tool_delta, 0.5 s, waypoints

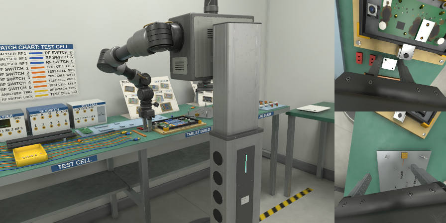R 251 318 1747, 0 100 0, -94 0 33, 110. L -133 421 1479, 0 100 0, 56 0 -83, 43. Base. Camera 434, -1 21 98, 100 4 0

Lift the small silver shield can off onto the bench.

R500500500 L521511448500500500484 B500500500
